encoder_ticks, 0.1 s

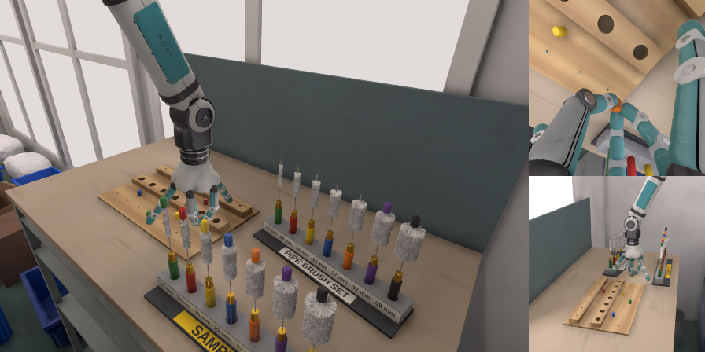R joints -15 43 111 2 28 106, 520 126 78, -4 1 -100, -5 -100 -1, 9, tips 0 -12 146, 99 -32 140, 7 10 146, -8 10 146, -101 -33 139. Torso joints 841. Base. Camera 288 -454 517, 52 71 -47, 81 -58 2
1881,2542,3308,2073,2363,3249,9,0,-12,146,99,-32,140,7,10,146,-8,10,146,-101,-33,139,841,0,0,2048

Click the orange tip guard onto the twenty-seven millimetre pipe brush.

1888,2463,3324,2069,2429,3247,0,0,-6,143,94,-30,143,4,5,143,-4,6,143,-101,-33,139,841,0,0,2048
